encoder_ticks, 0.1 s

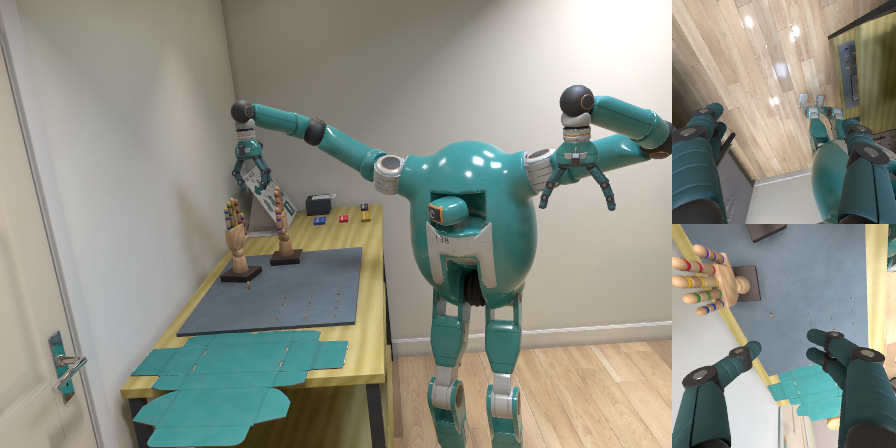R joints 74 128 -54 81 116 -107 -111, 241 -628 1200, 4 2 -100, -7 100 2, 50, tips 0 -34 145, 12 33 147, -12 33 146. L joints 94 92 -50 107 -65 113 -45, 368 349 1178, 0 0 -100, 0 -100 0, 126, tips 0 75 145, 12 -74 147, -12 -74 147. Torso joints 477. Base. Camera 1849 467 1560, -86 -44 -26, -42 90 -11
2885,3499,1437,2975,3364,830,781,50,0,-34,145,12,33,147,-12,33,146,3119,3094,1484,3266,1307,3331,1534,126,0,75,145,12,-74,147,-12,-74,147,477,0,0,2048

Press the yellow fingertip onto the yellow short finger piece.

2886,3501,1429,2987,3372,840,789,50,0,-34,145,12,33,147,-12,33,146,3119,3094,1484,3266,1307,3331,1534,126,0,75,145,12,-74,147,-12,-74,147,477,0,0,2048
